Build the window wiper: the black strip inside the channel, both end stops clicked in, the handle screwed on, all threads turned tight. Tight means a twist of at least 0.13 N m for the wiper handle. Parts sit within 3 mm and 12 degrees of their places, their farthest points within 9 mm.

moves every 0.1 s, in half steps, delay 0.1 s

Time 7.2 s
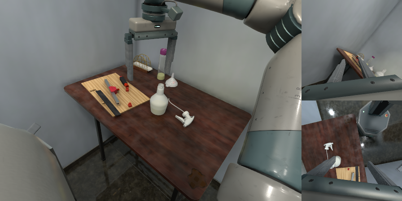C537 R504571375500600500411500455128e581518337 L406617352513500599568427491052e343634221

B562531465
B561530466
B558529468
B554527470
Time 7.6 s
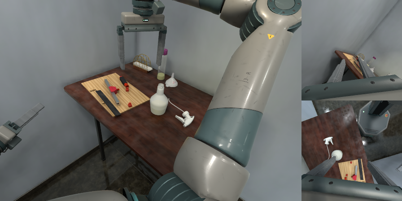C537 R497571392500600500407500464128e569518346 L396617379523500597567427484052e320634256

B549525473
B544522476
B537519479
B530515483
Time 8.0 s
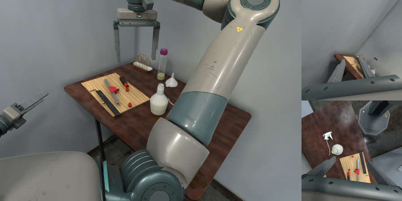C537 R492571405500600500404500472128e560518354 L391618400531500595565427479052e304634285

B522511488
B514507492
B506504496
hold
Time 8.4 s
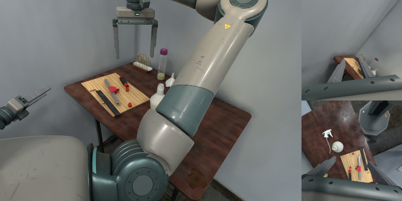C537 R490571411500600500403500475128e557518358 L389618409534500594564427477052e298634299

hold
hold
hold
hold
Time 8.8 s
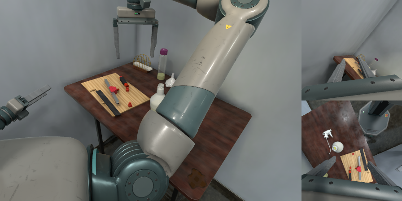C537 R491571410500600500403500475128e556518358 L389617409534500594565427477052e297634300

hold
hold
E493505
E471520
E439541
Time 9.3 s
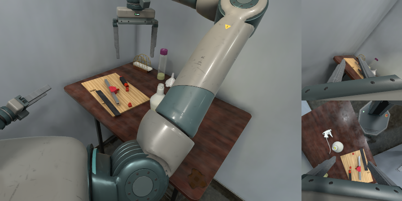C537 R491571410500600500403500475128e556518358 L389617409534500594565427477052e297634300

E411560
E398568
E408562
E436543
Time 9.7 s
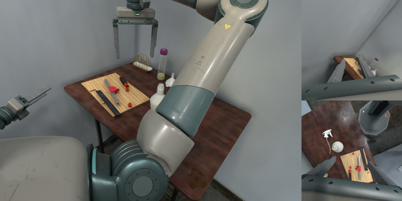C537 R491571411500600500403500475128e556518358 L389617409534500594565427477052e297634300

hold
hold
hold
hold
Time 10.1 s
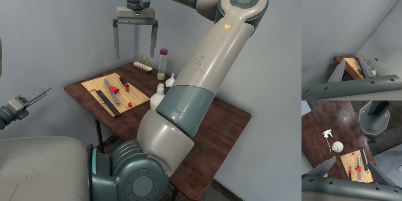C537 R491571411500600500403500475128e556518358 L389617409534500594565427477052e297634300

hold
hold
R493510507 L506496497500502498500
R484522516500498500500 L512494497498504496500
R467544534500494500500 L523492494497508492500
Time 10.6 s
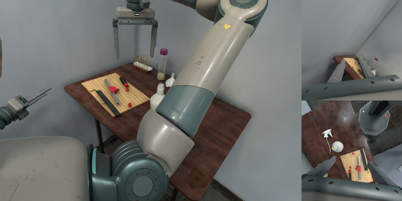C537 R490572411500600500403500475128e556519358 L390617409534500594564427476052e297634300

R453564549500492500500 L533488492495512488500
R440580563500492500500e442522560 L541486490494514485500
R435590569500490500460e434526565 L545484489494516485500
R431592572502490500460e433544573 L547484489492516485500
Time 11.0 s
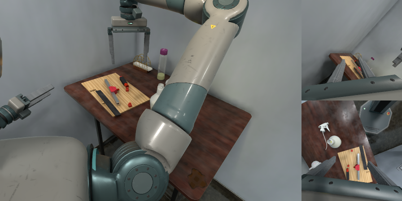C537 R483582419500600499404500471128e550521365 L395616408540500592558422475052e298634301

R431594572502490502460e436560577 L547482489492516485500
R431594572502490502460 L549484489492516485500
R431594574502490502460 L549484487492516485500
R431594572502490500478 L549482487492516485500
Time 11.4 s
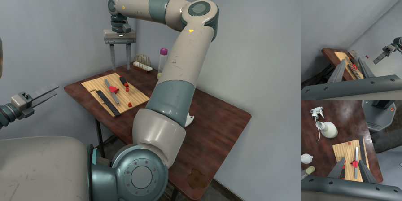C537 R471598431500600499406500465046e539529377 L403614407548500588548417474052e299634305

R431594572502490500500 L547482487490516485500
R431594572502490500500 L547484487490518485500e506488523
R433594573502490502500 L547484487490518485500e507486525
R435590571502490502500 L547484487490516485500
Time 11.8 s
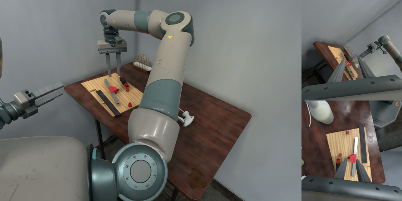C537 R460613443501600499408500460034e526538387 L410611405556500583539411474052e301634309

R439584567502490502500 L543484489491514487500
R449568554502492500500 L537486490491512489500
R462550538502494500500e438540521 L527488493493510493500
R478528522
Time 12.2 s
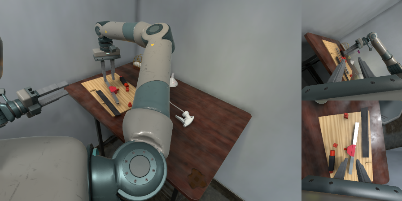C537 R451627454500600499410500456034e512549394 L417609403562500578530408476052e303633313

L508496495
hold
hold
hold
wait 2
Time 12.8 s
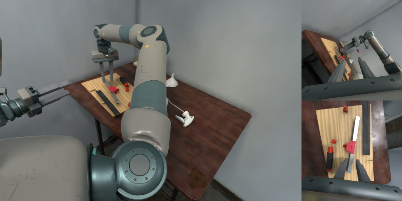C537 R449629456500600500411500455034e508551395 L418608403564500577529407477052e303632314

R502496496
hold
R502496496
hold
R502496498
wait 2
R502514498
R502530498500500502500
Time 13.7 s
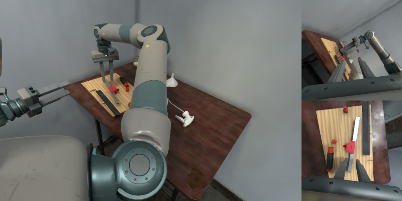C537 R449629456500600500411500455034e508551395 L418608403564500577529407477052e303632314

R504550500
R504558500
R502552500
R502536498
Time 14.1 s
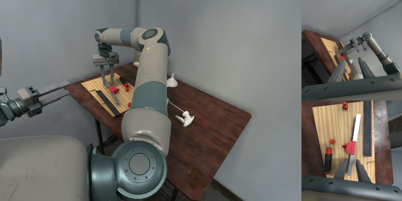C537 R449635456500600500411500455034e509554396 L418609403564500577529407477052e303632314

R500518498
hold
hold
R502498498500500500466
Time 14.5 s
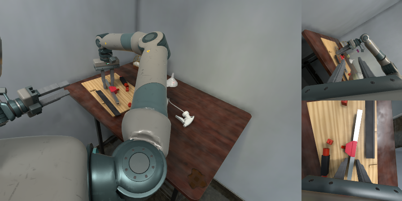C537 R449640456499600500411500455034e509557397 L418608403564500577529407477052e303632314

hold
hold
hold
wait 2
R502482496 L504498498500502498500
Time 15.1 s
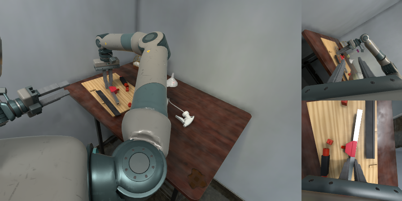C537 R449640456499600500411500455016e510557397 L418608403564500577529407477052e303632314

R501466490 L508498497
R499442468500498500500 L521500494495506494500
R500428442e524448481 L537500488491512489500
R499422410500496500500e539432472 L559502484486520483500
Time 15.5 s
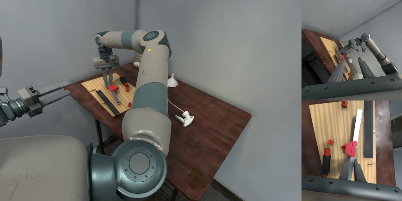C537 R449637454499600500411499454016e511554396 L419609403565500576527406477052e303632314

R498424386498494500500e547430467 L574502480482526480500
R498430369498492500500e551434465 L584502479478528478500
R498432363e547438465 L586500479476530478500
R498436365498494498500e540442464 L586502477474530481500
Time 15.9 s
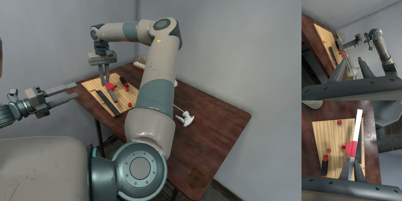C537 R448625439499600501412500452016e519542391 L430609400573500568515402484052e307633319

R497438372498494498500e533448466 L580502478476528480500
R499450396498494498500e521460474 L564502481480524486500
R498462422e514472480 L549500487485518490500
R499478454e505486489 L527500491
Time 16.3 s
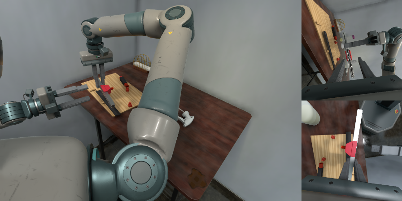C537 R448615418499600501414500449016e526533385 L443610397583499556502400496052e312631326

R499488476e502494496
hold
L502498498
hold
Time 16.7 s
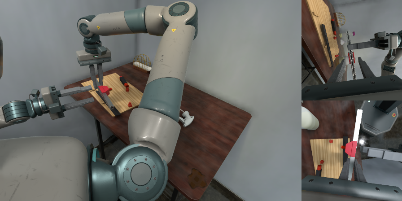C537 R448613413500600500414500448016e527531383 L446610396586500552500400500052e313630329

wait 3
R500498498
hold
hold
R500498498 L510498503
L523498512
L542498522
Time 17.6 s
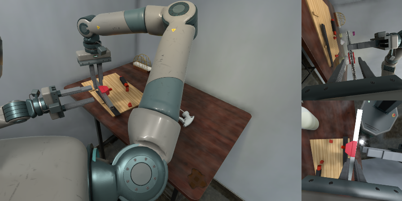C537 R448613413500600500414500448016e527531383 L446610396586500552500400499052e313630329

L553498531
L558498532500500498500
L553496529
L540498520e537502530
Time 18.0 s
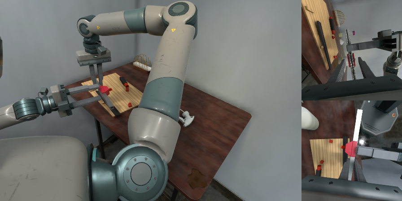C537 R448613413500600500414500448016e527531383 L454610401586499552500400499052e321632335

L528498513e524496522
L515498506e513496513
Le507498507
hold
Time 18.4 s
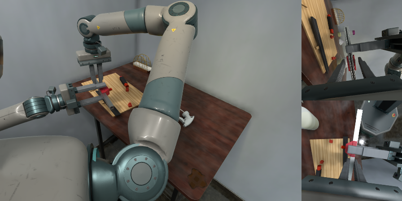C537 R448613413500600500414500448016e527531383 L460610404586499552499400500052e326632339

L500498498502500500460
L500498498502500500460
L500498498500500500460
L500496498500500500490
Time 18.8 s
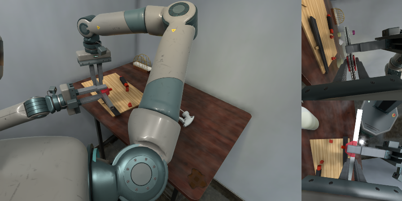C537 R448613413500600500414500448016e527531383 L460610404586499552499400499027e326633339

L500496498500500500490
L500498498500500500490
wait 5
L500496498
hold
hold
R500500498500500500518
hold
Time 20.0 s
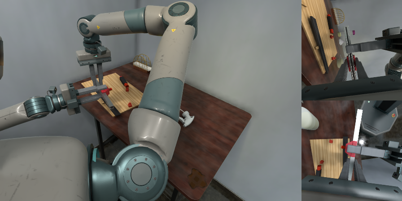C537 R448613413500600500414500448016e527531383 L460610404586499552499400500027e326633339

hold
hold
R500490498
R500476498 L498496498
R502454498500498500514 L490496501500498500500
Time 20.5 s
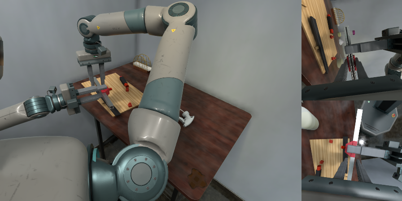C537 R448613413500600500414500448034e527531383 L460610404586499552499400500027e326632339

R506434497 L479496508500496500500
R510426497500496500500e504474483 L462498518500492500500
R514430499500496500500e508476483 L443498528500486500500
R520444498500494500500e510482485 L427498536500482500500
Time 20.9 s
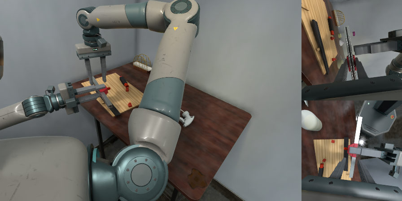C537 R449604413500600500415499447048e527528381 L457610406585499553499400500027e324632338

R522462498500494500500 L420498539500480500500
R522480498500494500500 L418498541500480500500
R524500497500494500500 L416498543500480500500
R524524497500492500500 L416498543500480500500
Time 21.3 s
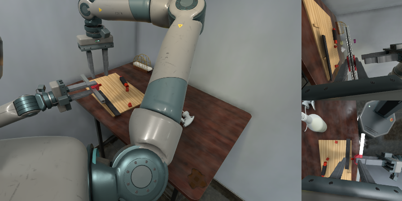C537 R452597413499600500417499445048e530526379 L445610412579500561499400500027e319633333

R524548497 L414498543500480500500
R522572498500494500500e520534516 L416496543500478500500
R524592497500494500500e518540518 L414498541500478500500
R524608497500492500500e516548522 L418498541500480500500
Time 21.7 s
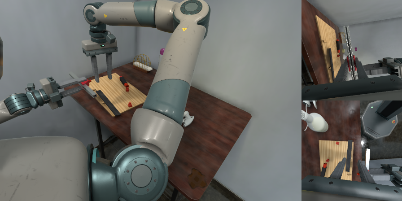C537 R455603413499600500419499442048e534529380 L431610419571500570500400500027e314633328

R522620498e515556527 L418498539500480500500
R518614496500494500500e511558527 L429498536500482500500
R514594497e506546521 L444498526500486500500
R510562497 L463498516
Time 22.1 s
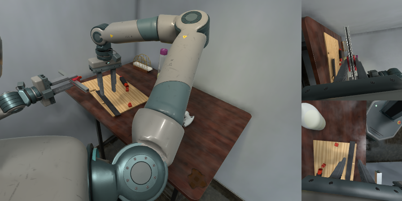C537 R459622413500600499421499439048e537537383 L418610426563500577500400500027e311634324

R506532497
L492496501502498500500
hold
hold
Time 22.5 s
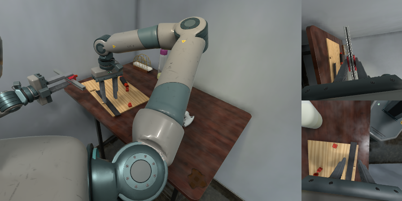C537 R460630413500600499422499438048e538541385 L413610428561500580500400500027e310634322

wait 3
L502496498
hold
hold
R502512496502498500500
R504528496
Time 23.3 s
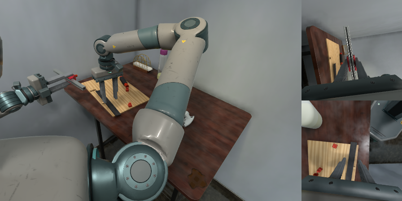C537 R460630413500600499422499438048e538541385 L413610428560500580500400500027e310634322

R505546493
R506556495
R504550496
R502536498
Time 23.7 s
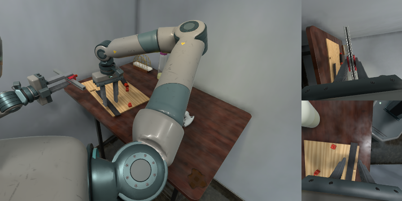C537 R461636412500600500422500437048e538544386 L413610428560500580500400500027e310634322

hold
R500506498
hold
R500498498500500500460
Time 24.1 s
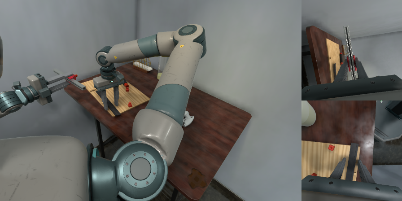C537 R461641412500600500422500437048e538546387 L413610428560500580500400500027e310634322

R500498498500500500460
R500498498500500500460
R500498498500500500490
R500498498500500500490
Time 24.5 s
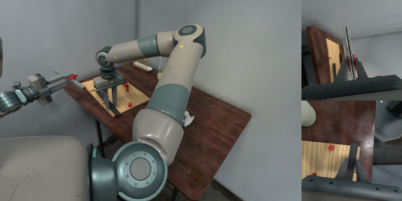C537 R461641412500600500422500437029e538546387 L413610428560500580500400500027e310634322

R500498498500500500490
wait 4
R500484498
R500468498500504500500e497484494
R500450498500516500500e497470488
R500442498502532500500
